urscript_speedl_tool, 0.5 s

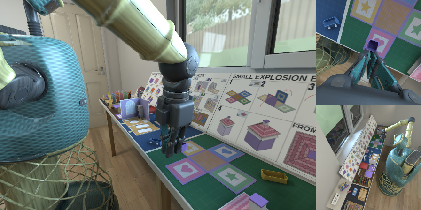R 29 219 374, -7 98 16, 57 17 -81, 6. Camera 304, -1 24 97, 100 5 0

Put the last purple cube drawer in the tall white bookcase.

speedl(in_tool([0.037, -0.233, 0.043, 0.00, 0.02, 0.05]), a=5)
rq_move(246)
